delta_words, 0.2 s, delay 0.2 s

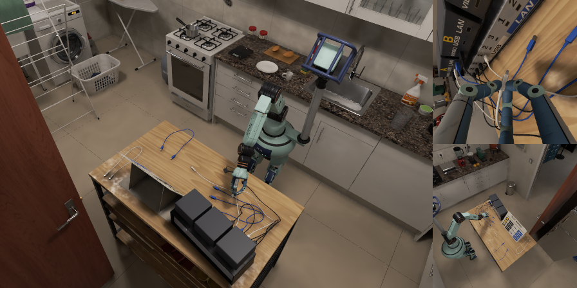R 200 1438 997, -18 67 -72, 35 73 59, 3, tips 0 -14 146, 9 4 145, -1 6 142. Base. Camera 1574, 4 72 69, 100 -6 0

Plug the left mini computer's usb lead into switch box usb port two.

R left 6 down 20 near 43 tipnear 15 ccw 10 tipleft 1 open 14t500522487i474486479m518484483 B500500500
